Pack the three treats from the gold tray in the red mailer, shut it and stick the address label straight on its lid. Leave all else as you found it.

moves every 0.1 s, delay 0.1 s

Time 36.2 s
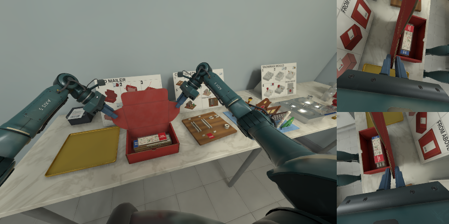C536 R509584376443581487478500598013e572565321 L436583357557581516528499404013e399559276

R500500492500523500500 L503500493500477501500
R500500489500532500497 L505500491500467501497
R498500487500537500500 L508500490500463500500
R497501488499538501500 L509500491500462500497
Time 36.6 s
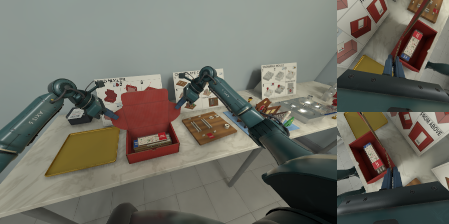C536 R509584372443581510516499599005e582571316 L438583354545581537563500422005e392566268

R495501489499538501500 L511500493500462500500e498509493
R494502489499538501497 L511501494500462499500e506509501
R492502490499539500500 L512501495499461499500
R492503491499539500500 L512502496499462499500
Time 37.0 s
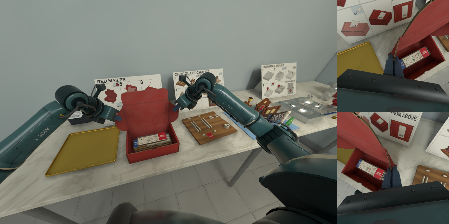C536 R506583368456581540567499574003e587574311 L442583351518581556595501468002e390570264

R492505490499538501500 L513503495499463499507
R493507488499535501500 L514505492499465499500e525499521
R497512483497527501507e482502507 L514510487498473498500e516496515
R501517480496517501500e497497503 L512515482498483497507e505497505
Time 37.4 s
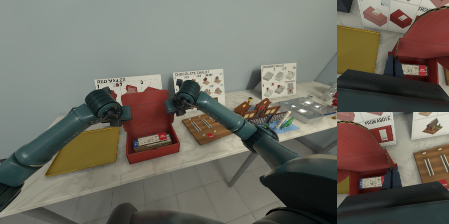C536 R503584362482579559596500529003e577577314 L448584348487580559598500522003e400571272

R504521478496509501507e509497498 L510519479498492497500e496499497
R506523480497503501500e516497494 L507521479498498497500e490500493
R507525482497499500500e519497493 L505523481498502498500e487500491
R507525484497497499500e517500492 L504523483498504500500e489503491
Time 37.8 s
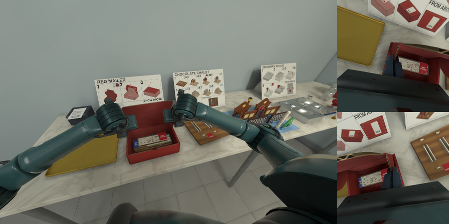C536 R504591353486579559598503519003e580576314 L451591339483580558595497532003e399570272

R506520489498497498500 L502518488498504500500
R504514493 L501513493
R502509497498499499500 L500507496
R502504499498500499500 L500503499499501499500
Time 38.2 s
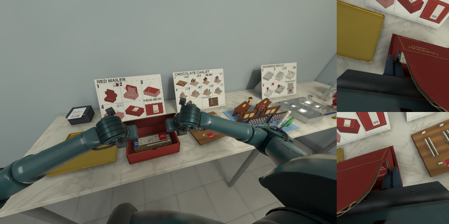C536 R505598349484580558597502523003e585576311 L452597334484580557596499528003e396571269

hold
hold
L500501500499500499523
hold
hold
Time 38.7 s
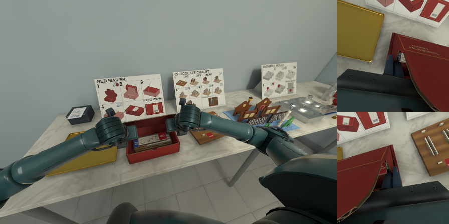C536 R506598349485580558597502524003e586576311 L452597334485581557596499527004e395571268

hold
hold
hold
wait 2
L500498499
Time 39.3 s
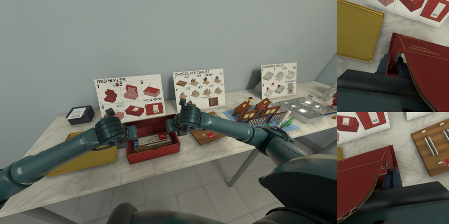C536 R506598349485580557597502524003e586576311 L452598334486581557596498527026e395571268

L501491494e497490502
L502484489501501501500e493481503
L495480485503507502500e484483493
L486479483506514504500e472486479
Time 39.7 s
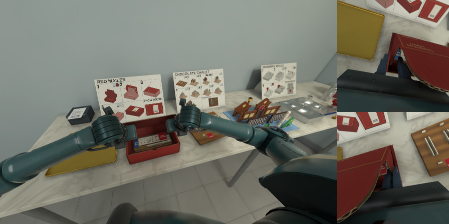C536 R506598349485580557597502524003e586576311 L452593331486580558597499525026e394567269

L476485487510522506500
L472493492514530509540
L477498500516536510540
L487501506517538510540
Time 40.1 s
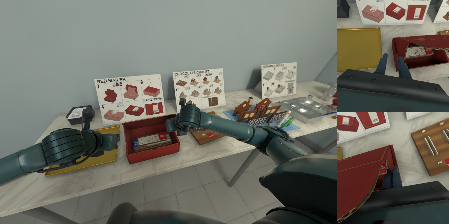C536 R506598349485581557597502524003e586576311 L442587326503568573599508489033e378562252

L494502510518539511540
L499503510517538511540e487485470
L502502508515532509533e492481485
L504501506512524506500e495483495
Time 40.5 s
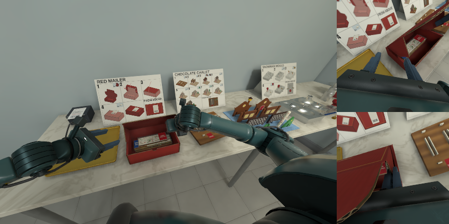C536 R506598349485581557597502524003e586576311 L440588330537552577575532443069e369558233

L505501504510522505500e497482501
L505501503509520505500
L504500503507516504500
L504500503506513504500
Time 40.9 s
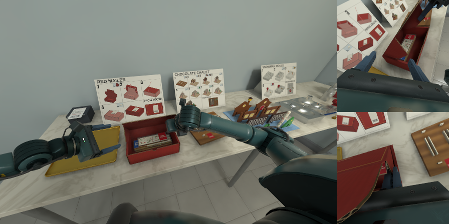C536 R506598349485581557597502524003e586576311 L442589331556545570552547429088e367549233

L504501502506512504500
L505502501505512503500
L505501500505512503500e503526499
L505500500506512504500e504525500
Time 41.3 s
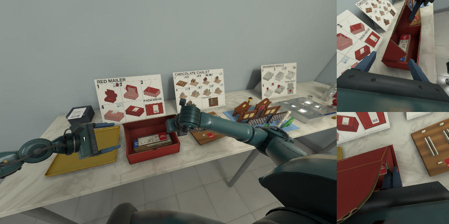C536 R506598349485581557597502524003e586576311 L443589332565543563537555425088e368550235

L505500500506512504500
L505500501506512503500
L503501501504508502500
hold
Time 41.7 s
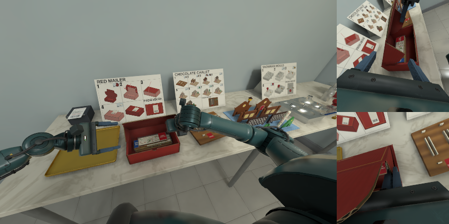C536 R506598349485581557597502524003e586576311 L445589332573541554521563425088e370558235

hold
L500500500
hold
L502501501
L505503503
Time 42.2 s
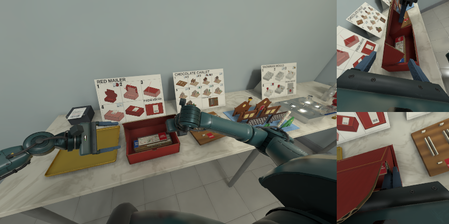C536 R506598349485581557597502524003e586576311 L445589332574541554520563425088e370559236

L510506506
L514508508501499500500
L516509509
L515508509
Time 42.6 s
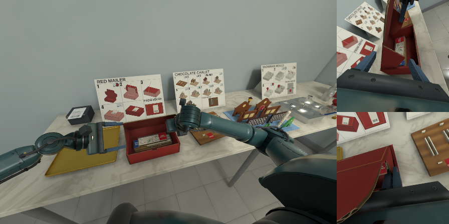C536 R506598349485581557597502524003e586576311 L450592335573541555520564425088e371560239

L511506507
L507504504
L503502502501499500500
hold
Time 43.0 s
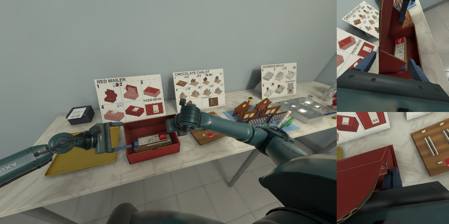C536 R506598349485581557597502524003e586576311 L455594337573541555520564426088e374562244

hold
L500500500500500500470
hold
hold
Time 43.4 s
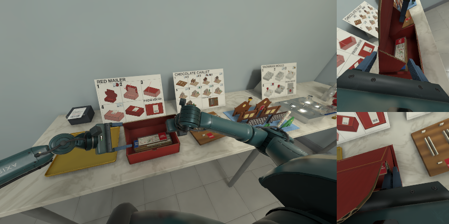C536 R506598349485581557597502524003e586576311 L455594337573540556521564426080e374562244

hold
hold
R500501501
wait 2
R500501501499500500523 L500502500499501500490
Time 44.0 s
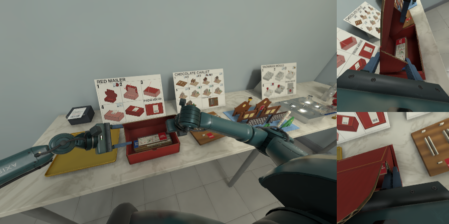C536 R506598349485581557597502524003e586576311 L455594338573540556521565427065e374562244

hold
hold
hold
hold
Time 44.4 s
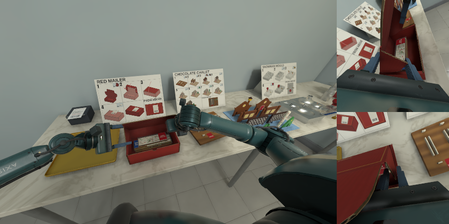C536 R506599349485581557597502524026e586576311 L455594338573540556521565427064e374562244

hold
R500499500
hold
R501496497
R502490493
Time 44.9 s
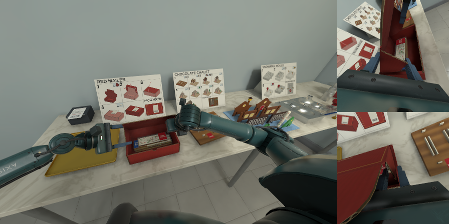C536 R506598349485581556597502524026e586576311 L455594338573540556521565427064e374562244

R505482489499498502500
R511474488498493504500
R518472492494485509500
R524475499489477514500
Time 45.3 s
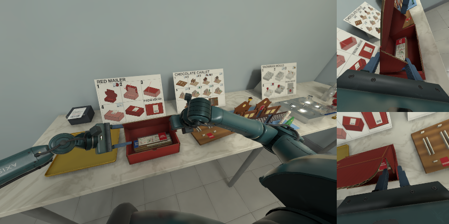C536 R509589344476582553595507531026e590573310 L455594337573540556521565427064e374562244

R522476505487472518500
R516474511486470521500 L501502500499500501500
R504474517486469522540
R491475521486468523540 L500502500
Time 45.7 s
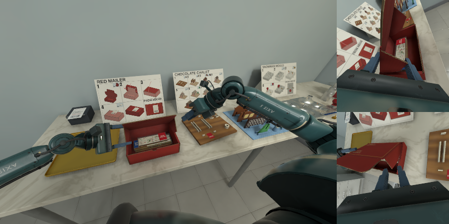C536 R518578347439577519569539561026e610561297 L455594338573540556521565427064e374562244

R479479518487468523540
R472485512489470520540
R466493503490474517533
R461500493491479514500
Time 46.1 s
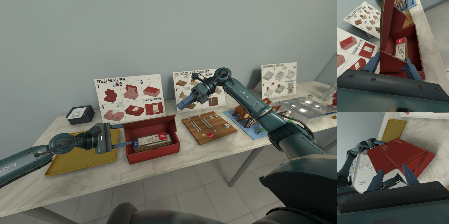C536 R508571354420553473520567572058e594569309 L455594337573540556521565427064e374562244

R460506487492482512500
R461507485493483511500
R469509485497487508500
R484511486502492505500
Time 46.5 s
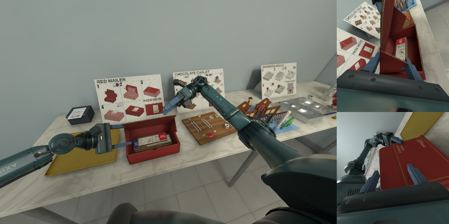C536 R491573348423533445487576564078e574575317 L455594337573540556521565427064e374562244

R496510488511495502492
R500508490521495501500
R501507492528495500500
R502509494530495499500
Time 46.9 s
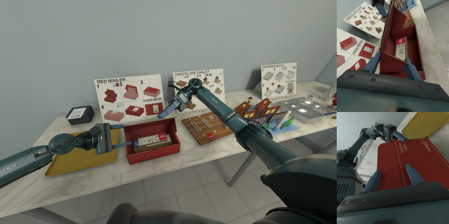C536 R489576343427543447479559578070e572577316 L455594337573540556520565427064e374562244

R501512496530496498500
R500515499530496496500 L500500501
R499518502527496493500
R498520507522497491500
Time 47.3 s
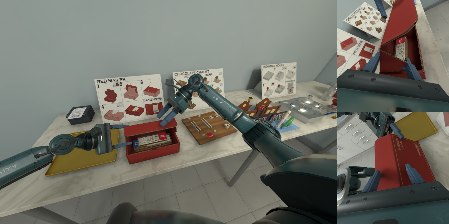C536 R489581342432566467474521594070e578575315 L455594337573539556520566428064e374562244

R496520511514499492500
R496519513504500493500
R496515513498500495500
R497510511497501497500
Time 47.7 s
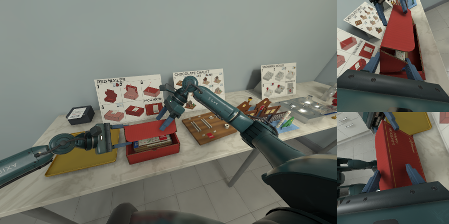C536 R488588345441577475473511596071e576573317 L455594338573540556521565427064e374562244

R498506507498501499500 L500502500499501500520
R499503504499501500500
L500500500
hold
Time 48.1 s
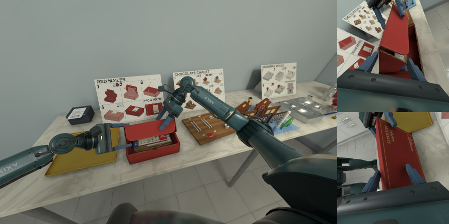C536 R487590347442577472473514595070e573573318 L455595337573540555521564426083e374562244

hold
hold
L497499499
L494497496
L488494491500499500500
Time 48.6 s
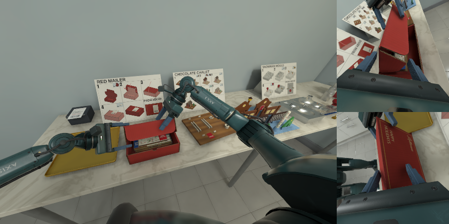C536 R487590347442577472473514595070e573573318 L454594337573540555520564426084e373562244

R499502502 L481490485499498500500
R500503501502501500500 L477488479494494499460
R500505499504501501500 L478490475486486497460
R500507498504501502500 L482493474481481495460e488461476
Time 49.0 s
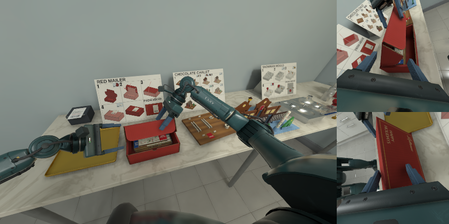C536 R487590347442577473473513595070e573573318 L447590331571542557524561425081e369557235

R501508499504501501500 L485495476481480495468e492464480
R501508499504501501500 L486497477481481495500
R501509498506501501500 L486497475479480494500
R501510497508501502500 L485497473477477494500
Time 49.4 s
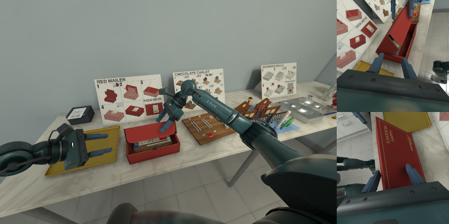C536 R487592346441577478473507596070e576575316 L439588320557554562550537422045e365543225

R501510496509501503500 L485496473478477495500
R501511497510500503500 L486497474479479495500
R501509498508500502500 L489498480484484496500
R501507499505501501500 L493498487489489497500
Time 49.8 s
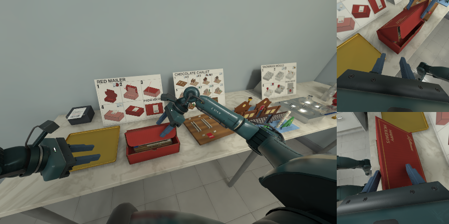C536 R488596344438577488473493596070e581577312 L433586308542569558576509435040e364540216

R501504500503501501500 L497500493494495498500
hold
R500502501 L500500500499500500500
hold
